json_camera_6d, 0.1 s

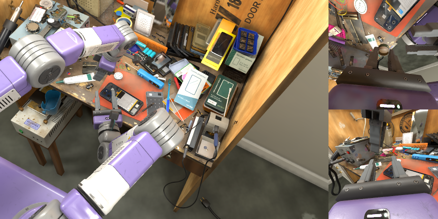R -210 -51 1108, -18 -86 47, 97 -7 23, 46. L -234 -130 1117, -49 42 77, -9 85 -52, 30. Camera 1039, 17 -50 -85
{"right": {"position": [-0.210, -0.051, 1.108], "rotation": [0.167, -0.500, -0.850, 0.970, -0.070, 0.232], "gripper": 0.046}, "left": {"position": [-0.234, -0.130, 1.117], "rotation": [0.867, 0.322, 0.379, -0.089, 0.851, -0.518], "gripper": 0.030}}

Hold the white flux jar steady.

{"right": {"position": [-0.210, -0.051, 1.108], "rotation": [0.167, -0.500, -0.850, 0.970, -0.070, 0.232], "gripper": 0.046}, "left": {"position": [-0.216, -0.109, 1.104], "rotation": [0.871, 0.259, 0.418, -0.012, 0.861, -0.509], "gripper": 0.025}}
